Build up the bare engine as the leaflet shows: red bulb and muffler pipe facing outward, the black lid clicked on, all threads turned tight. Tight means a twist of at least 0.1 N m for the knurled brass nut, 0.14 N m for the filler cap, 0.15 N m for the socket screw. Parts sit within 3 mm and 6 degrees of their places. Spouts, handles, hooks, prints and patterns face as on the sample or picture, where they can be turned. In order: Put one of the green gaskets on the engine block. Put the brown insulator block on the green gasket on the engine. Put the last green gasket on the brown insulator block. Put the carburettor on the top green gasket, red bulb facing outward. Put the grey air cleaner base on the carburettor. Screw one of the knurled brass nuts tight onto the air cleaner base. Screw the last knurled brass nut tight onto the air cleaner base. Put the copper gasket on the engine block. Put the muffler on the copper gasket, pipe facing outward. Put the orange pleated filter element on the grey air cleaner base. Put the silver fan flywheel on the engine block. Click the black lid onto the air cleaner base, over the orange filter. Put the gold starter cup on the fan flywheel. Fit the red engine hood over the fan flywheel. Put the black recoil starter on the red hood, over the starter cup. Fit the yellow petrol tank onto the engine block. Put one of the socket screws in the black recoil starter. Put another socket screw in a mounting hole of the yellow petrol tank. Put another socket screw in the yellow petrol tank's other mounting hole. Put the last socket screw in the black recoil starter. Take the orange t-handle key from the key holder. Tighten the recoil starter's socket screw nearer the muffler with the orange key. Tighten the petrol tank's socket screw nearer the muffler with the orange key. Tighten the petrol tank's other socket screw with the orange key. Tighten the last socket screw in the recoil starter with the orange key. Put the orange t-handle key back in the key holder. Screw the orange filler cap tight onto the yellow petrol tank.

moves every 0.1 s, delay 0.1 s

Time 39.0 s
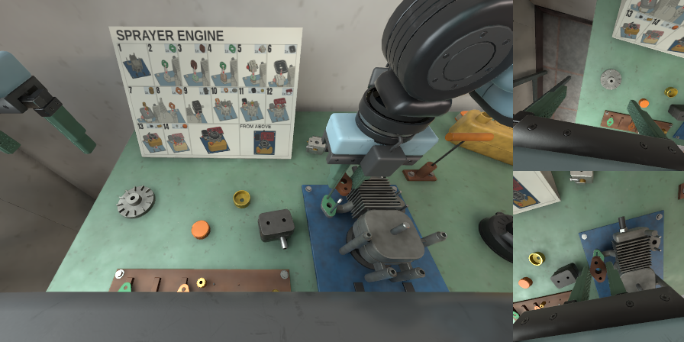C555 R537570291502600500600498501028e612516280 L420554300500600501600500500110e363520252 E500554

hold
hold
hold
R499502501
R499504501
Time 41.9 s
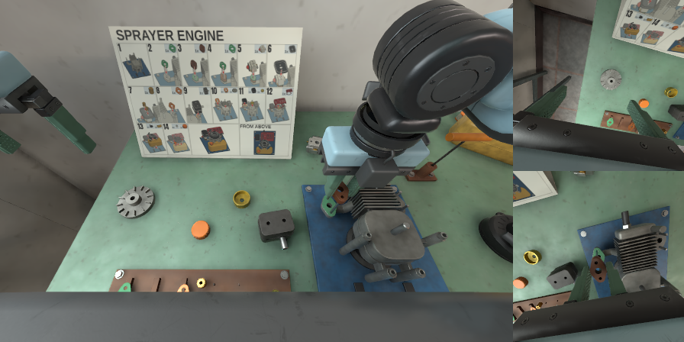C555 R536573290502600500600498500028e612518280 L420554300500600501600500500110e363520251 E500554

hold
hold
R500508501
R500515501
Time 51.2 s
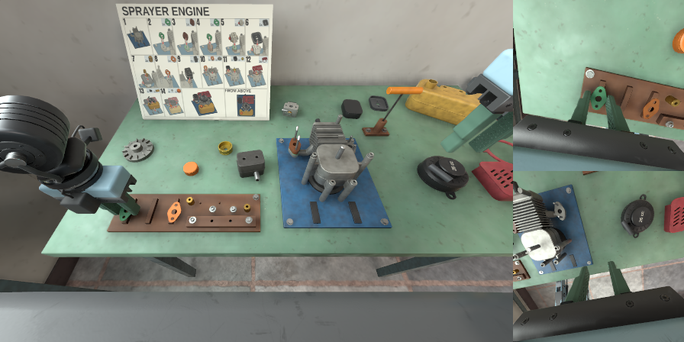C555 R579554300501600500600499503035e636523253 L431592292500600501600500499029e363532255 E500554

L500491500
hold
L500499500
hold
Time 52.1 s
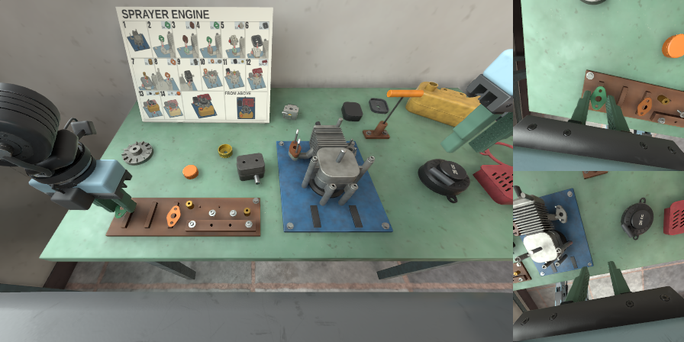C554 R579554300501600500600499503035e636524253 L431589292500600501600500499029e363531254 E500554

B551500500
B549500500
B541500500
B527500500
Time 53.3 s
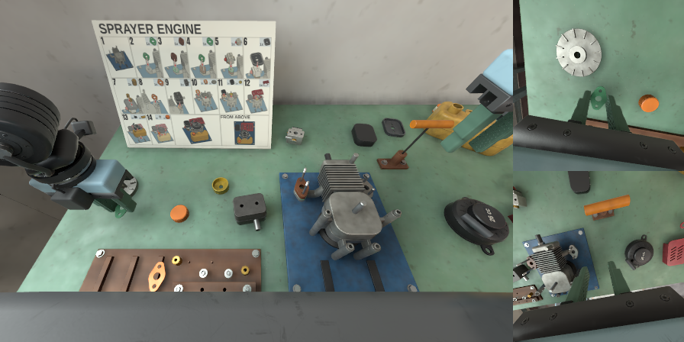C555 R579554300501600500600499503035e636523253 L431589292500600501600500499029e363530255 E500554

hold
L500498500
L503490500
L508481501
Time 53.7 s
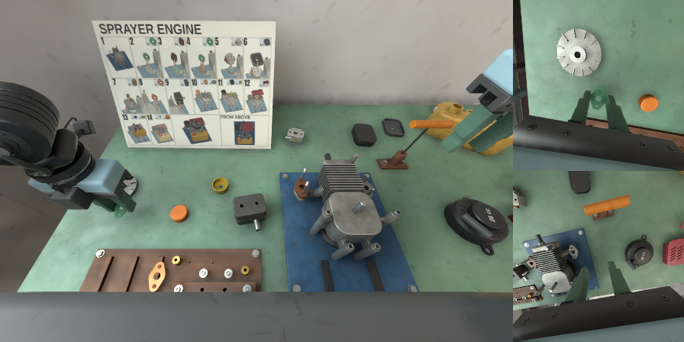C555 R579554300501600500600499503035e636523253 L431588292500600500600500499029e363530255 E500554

L524481503
L541486504
L549490505e535484543
L550491505e540483541
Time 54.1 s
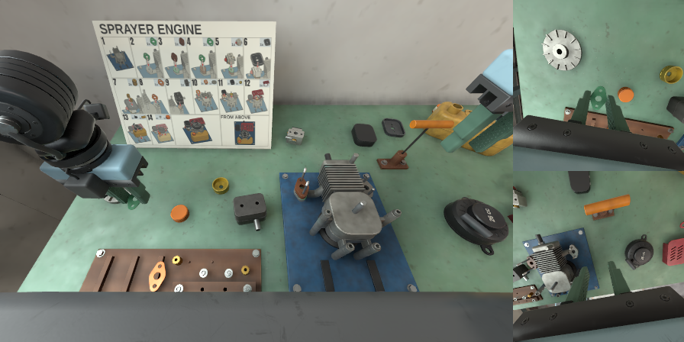C555 R579554300501600500600499503035e636523253 L444581293500600501600500499029e369526264 E500554

L550491505e540485537
L551491505e542488534
L551492505e545490531
L550492505e547491527
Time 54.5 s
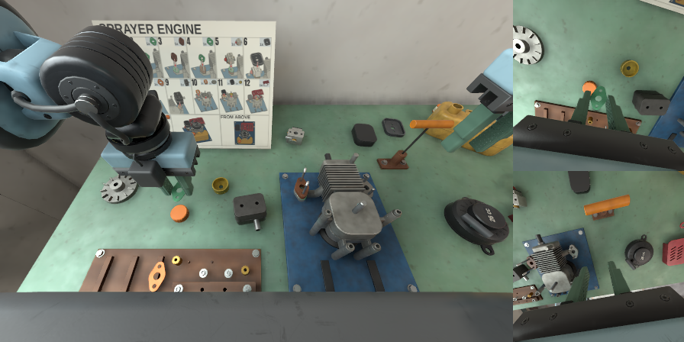C555 R579554300501600500600499503035e636523253 L466577295500600500600500499029e387519281 E500554

L550492505e547489522
L550492505
L550491505
L550491506
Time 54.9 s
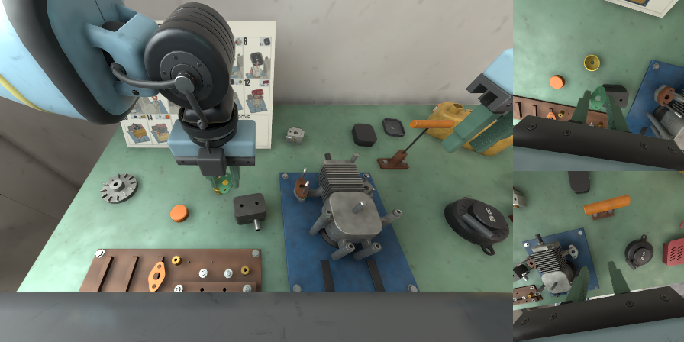C555 R579554300501600500600499503035e636523253 L488573297500600500600500499029e409515291 E500554

L550492505
L550492505e549494505
L550494505e550495502
L548497505e547499500
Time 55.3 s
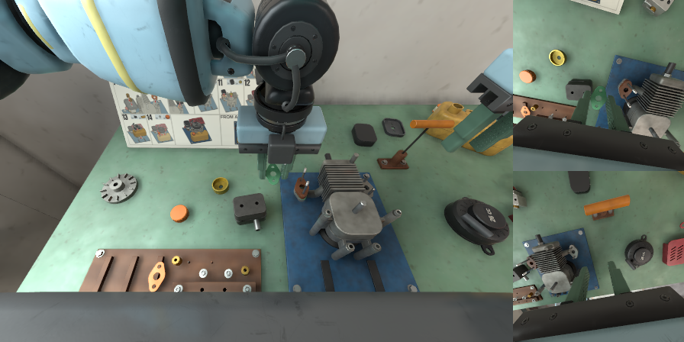C555 R579554300501600500600499503035e636523253 L510570299500600500600500499029e430513295 E500554

L535503503
L520506502501499499500
L508505502
hold
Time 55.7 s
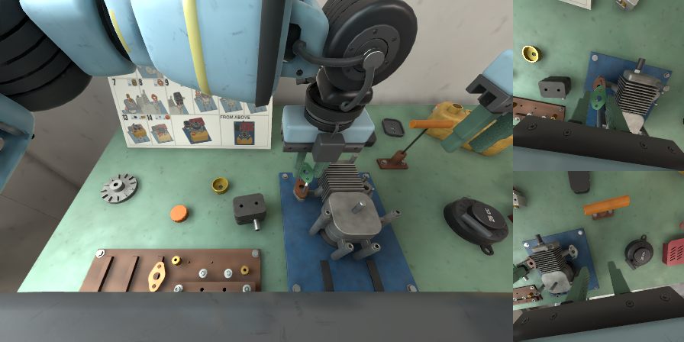C555 R579555300501600500600499503035e636523253 L523571300500600500600500500029e446514295 E500554

hold
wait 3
L500500499
hold
hold
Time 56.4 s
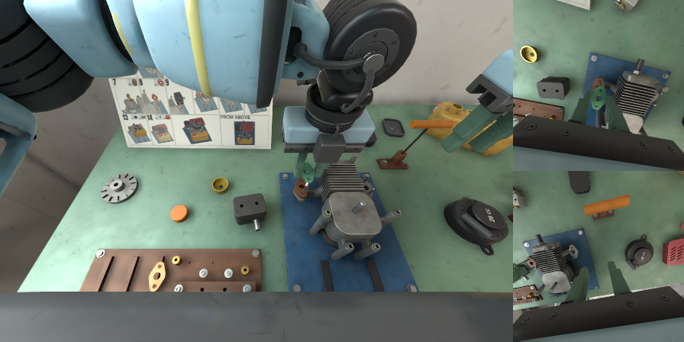C555 R579555300501600500600499503035e636523253 L524571301501600501600499500029e446514296 E500554

hold
L500501500
L500503499499500500500
L500505499
L501504500
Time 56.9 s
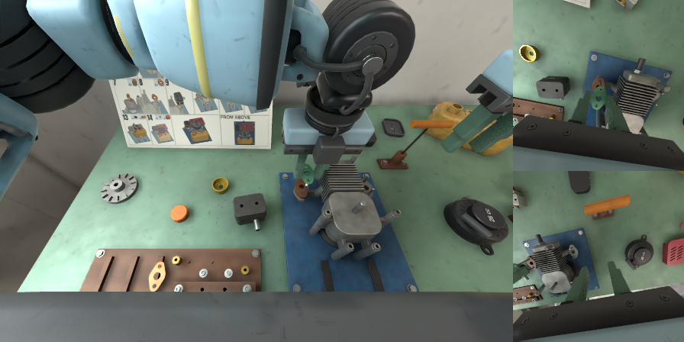C555 R579555300501600500600499503035e636523253 L524572300501600500600499500029e446514296 E500554

L501503500
L500503500
L500503500
L500502500
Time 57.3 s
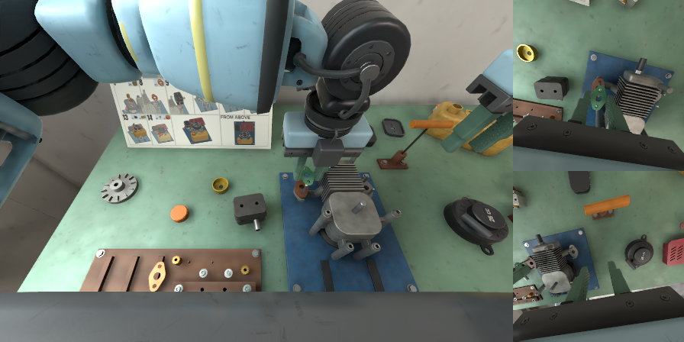C555 R579555300501600500600499503035e636523253 L524574300501600500600499500029e446515296 E500554

hold
hold
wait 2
L500500500503500500500
L500500500506500500500
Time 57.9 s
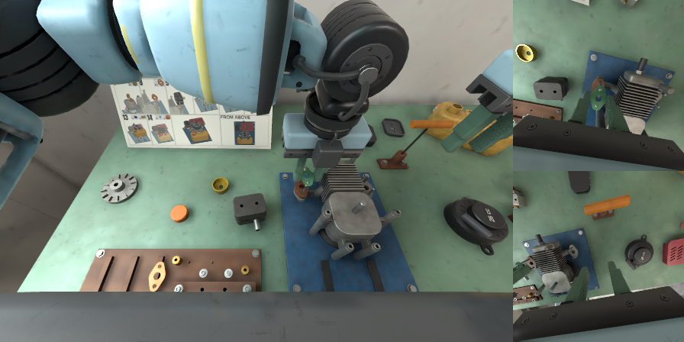C555 R579555300501600500600499503035e636523253 L524574300501600500600499500029e446516296 E500554

L500500500506500500500
L500500500506500500500
hold
hold
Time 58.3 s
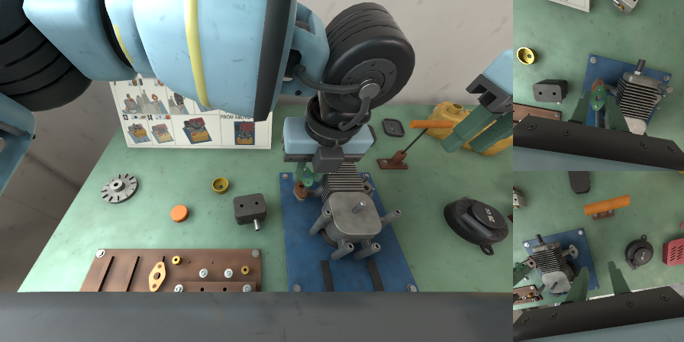C555 R579555300501600500600499503035e636523253 L524574300501600509600499500029e446513295 E500554

hold
L500508500
L500515500
L500518500
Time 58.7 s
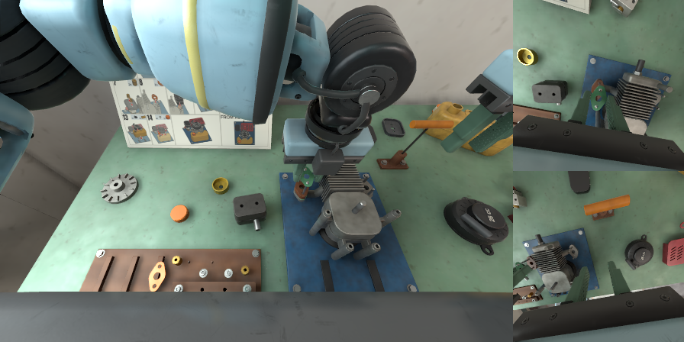C555 R579555300501600500600499503035e636523253 L524575300501600510600499500029e446514295 E500554

L500517500
L500513500
L500508500500500500507
L500504500
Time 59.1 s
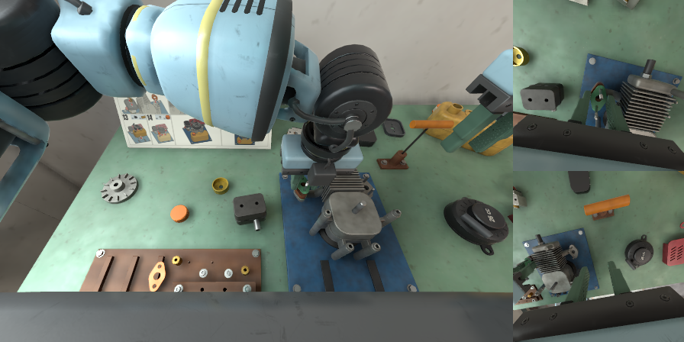C555 R579555300501600500600499503035e636523253 L524582300501600509600499500029e447517296 E500554

hold
hold
hold
hold
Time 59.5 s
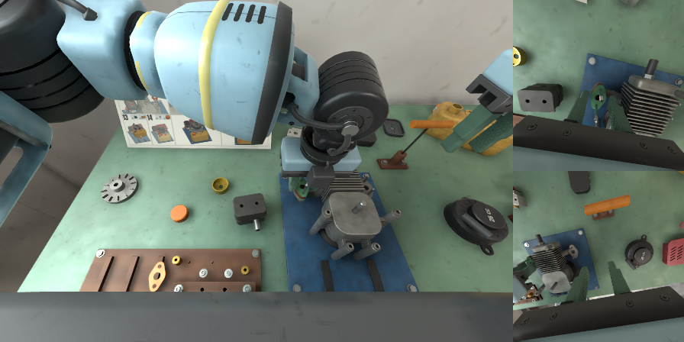C555 R579555300501600500600499503035e636523253 L524583300501600509600499500036e447518296 E500554

R492504507500501500500 L499488500
R484510514500503500500 L498475500
R475515523500505500500 L490464501e490479495
R468519529500506500500 L480459500e479476494
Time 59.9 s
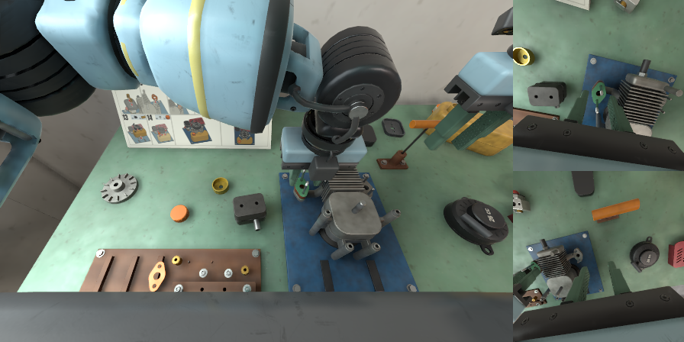C555 R574557304501600500600499500035e634523257 L523576300501600509600499500036e446515296 E500554

R464521531500506500500 L465468500499500500500e465484496
R464521531500506500520 L452483500e453493497
R464521532501506500500 L446491500498500500500e447497495
R464521532501506500500 L445492500e447500492
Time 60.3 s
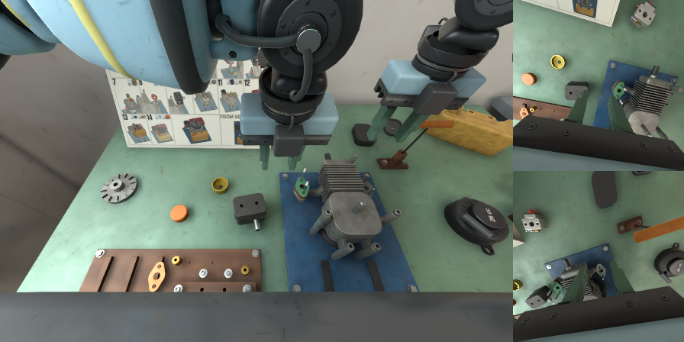C555 R559566317501600499600499491049e623523272 L506564300501600509600499500036e432508294 E500554

R464520531500506500500 L446493500498500501500e448502489
R465520531500506500500 L446494499e449502485
R465521532501506500500 L446493500e449503481
R465521531501506500500 L446493500498500500500e452505478
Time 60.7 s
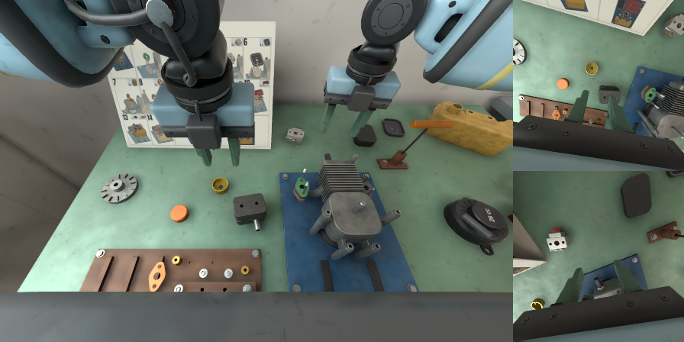C555 R543576331501600499598499482055e608525285 L482561300500600507600500500036e408509289 E500554

R465521531501506500500 L446493500
R467520530501506501500 L446493500498500501500
R475515523501504501500 L446493499498500501500
R485508514501502500500 L447493499e462509468
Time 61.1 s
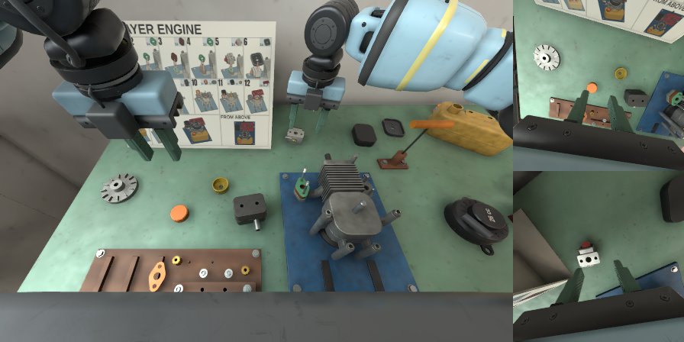C555 R528585344501600499596499474055e590530294 L459558300500600504600500500036e387512278 E500554

R493503506 L447493500499500500500e464509465
L447493500498500500500e468512466
L446493500e472512466
L449493500499500501500
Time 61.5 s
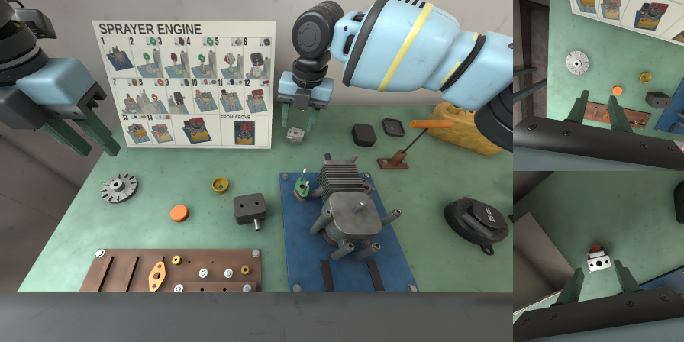C555 R525586346501600500596499473055e584531296 L435555300501600502600499500036e371517263 E500554

L461495500499500501500
L476497500
L490499501
hold
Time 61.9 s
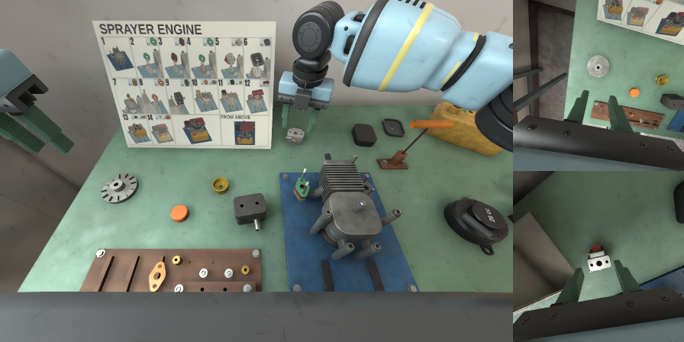C555 R525586346501600500596499473055e585531296 L420553300500600501600500500036e363521253 E500554

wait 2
L500500500
hold
R500505500
R500513500
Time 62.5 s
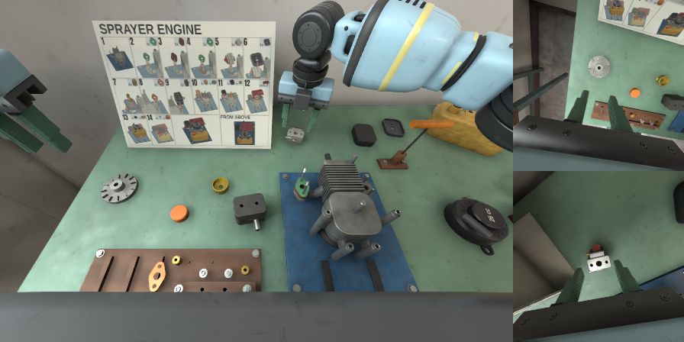C555 R525586346501600500596499473055e585531296 L420553300500600501600500500036e363521252 E500554

R501518500
R501519500
R500517500e499506501
R500511500e500502500
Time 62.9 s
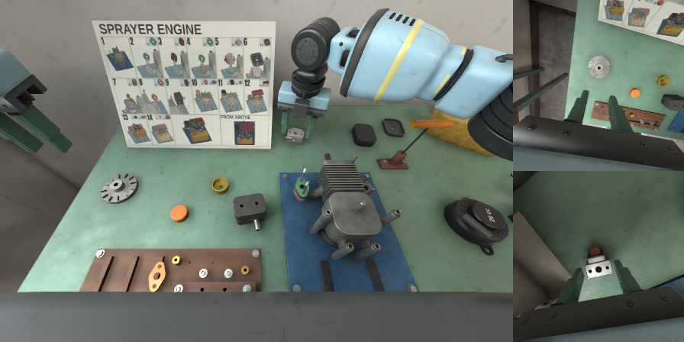C555 R525593346501600500596499473055e585535296 L420553300500600501600500500036e363521252 E500554

R500505500
R500502500
R500501500499500500500
R500500500499500500460
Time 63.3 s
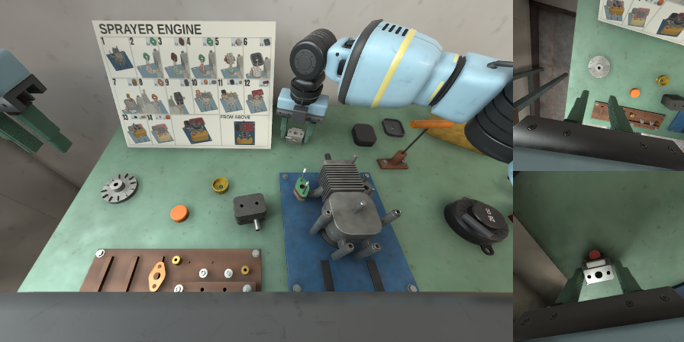C555 R525596346501600500596499473055e585535297 L420553300500600501600500500036e363521252 E500554

R500500500500500500460
R500500500500500500460
R500500500500500500490
R500500500500500500490
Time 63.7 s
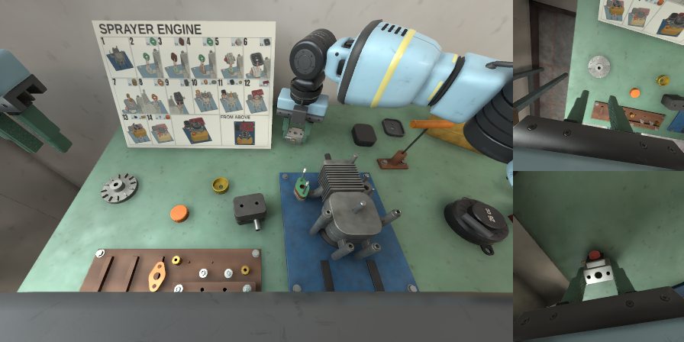C555 R526596346501600499596499473043e584535297 L420553300500600501600500500036e363521252 E500554

R500500500500500500490
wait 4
R500487498500498500500
R500474495500494500500
R499469484500482500500
R498472472500469500500e515484494
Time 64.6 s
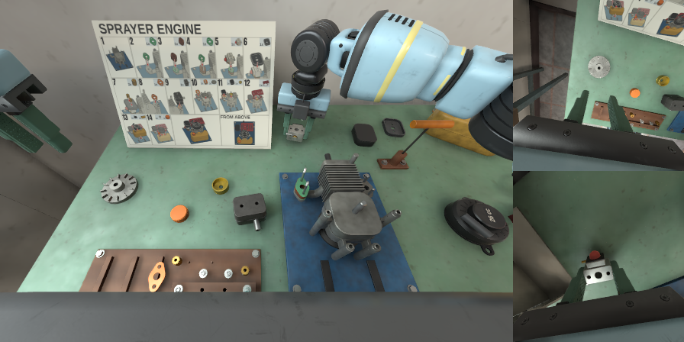C555 R526590345501600499597499477043e585533296 L420553300500600501600500500036e363521252 E500554

R497474468500463500500e516486493
R497477467500462500500e515488493
R498479467499462500500 L500500500
R498479466499462500500
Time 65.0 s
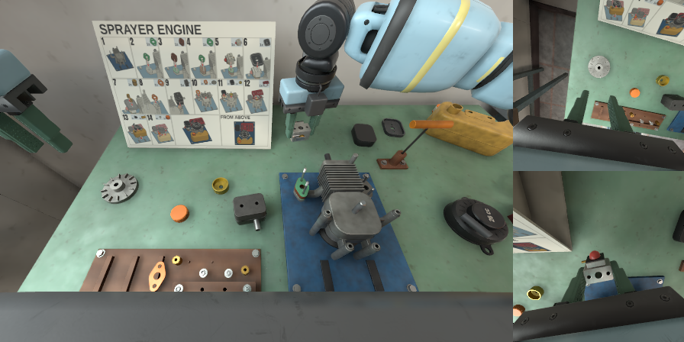C555 R525579332501600500596499528043e592527294 L420553300500600501600500500036e363521252 E500554

R498479466499462500500
R497480467500462500500e508492495
R497483467500462500500e508492495
R497487467500462500500e506494496
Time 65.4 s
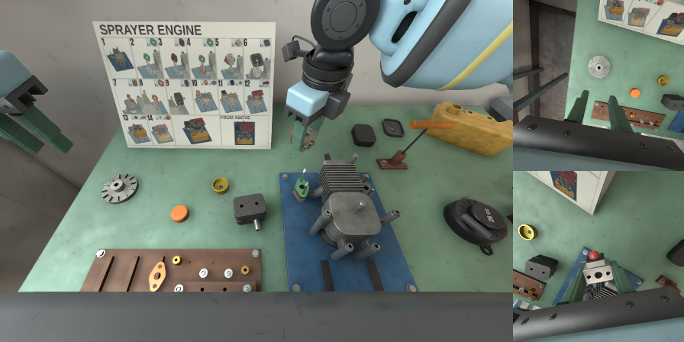C555 R524570317501600500565500576043e596524291 L420553300500600501600500500036e363521252 E500554

R498494467499462500500e504500498
R498501468499464499500e503502499
R498505477500473500500
R499509486500483500500
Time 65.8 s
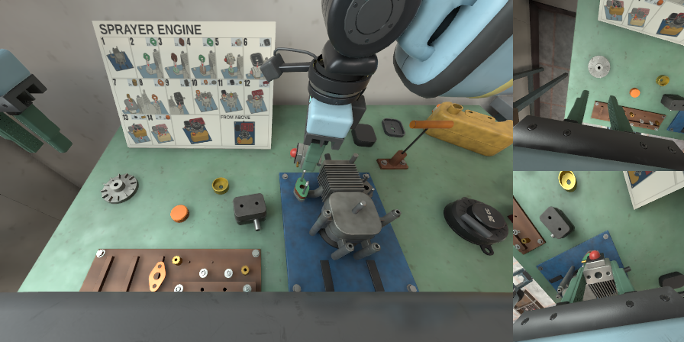C555 R523567303501600500514500599043e598523290 L420553300500600501600500500036e363521252 E500554

R500506494499492500500
R500502498
hold
hold
